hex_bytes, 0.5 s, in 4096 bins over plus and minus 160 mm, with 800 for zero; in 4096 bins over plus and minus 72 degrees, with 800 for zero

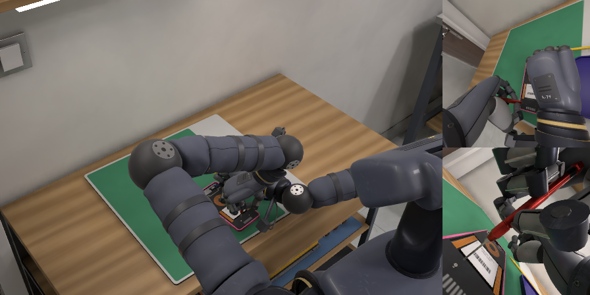R 25 960 978, -51 64 58, -65 -73 22, 0, tips 35 65 102, 21 42 64, 5 40 64, -10 38 59, -22 38 55. L 71 939 842, 10 99 -5, 99 -10 -11, 0, tips 18 -36 106, 18 -57 108, 6 -45 64, -10 -43 57, -22 -42 52. Base. Camera 1796, 2 66 75, 100 -2 0

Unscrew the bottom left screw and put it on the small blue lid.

800800800800800800FFF80080080080080080080080080080080080080080080080F7D97E583376AD58FFF800800800800800800800800800800800800800800800800800800
